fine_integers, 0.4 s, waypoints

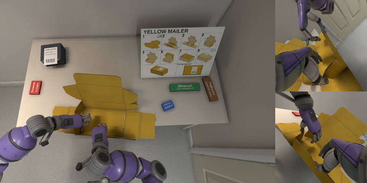R 419 -22 901, 6 -1 -100, 98 21 6, 29, tips 15 25 124, 21 69 125, 4 69 125, -12 70 121. L 497 97 866, 30 -1 -95, -5 100 -3, 59, tips 15 -10 125, 21 -84 126, 4 -84 126, -13 -85 121. Base. Camera 369 -189 1721, 32 -1 -95, 0 -100 1
41941,-2169,90075,19433,24003,468,2850,1506,2540,12443,2083,6882,12537,448,6899,12501,-1227,6974,12129,49679,9672,86639,-830,28387,-262,5933,1466,-952,12470,2143,-8368,12564,428,-8402,12566,-1280,-8512,12144,0,0,0

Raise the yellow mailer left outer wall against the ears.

47122,-14792,92459,16207,25921,424,3163,1515,2360,12421,2056,7017,12531,450,7060,12488,-1225,7126,12123,49690,9642,86627,-829,28391,-254,5939,1469,-943,12469,2141,-8384,12564,431,-8416,12569,-1284,-8527,12146,-4,-9,2
